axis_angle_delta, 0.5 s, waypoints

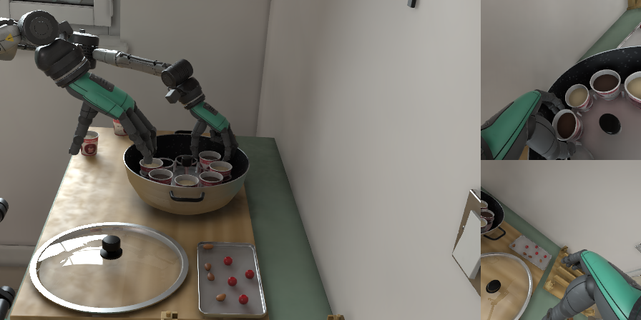R 465 -384 322, 0 0 -100, 100 0 0, 96, tips 15 -12 123, 21 106 124, 4 106 125, -13 107 122, -28 104 102. L 663 97 98, -2 -3 -100, -97 26 1, 61, tips 14 -8 125, 24 -84 125, 7 -84 125, -10 -41 63, -22 -40 57. Base. Camera 557 -1308 744, 12 90 -42, 99 -9 9

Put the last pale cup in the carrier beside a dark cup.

right position: 0.0 0.0 0.0; thumb: 0.0 0.0 0.0
left position: -1.0 0.5 3.4; rotation: 0.00 0.04 -1.00 1.5; gripper: 6.3; thumb: 0.0 0.1 0.0; index: -0.1 -0.2 0.0; middle: 0.0 -0.1 0.0; ring: 0.0 0.1 0.3; little: 0.1 0.1 0.3
base: 0.0 0.0 0.0
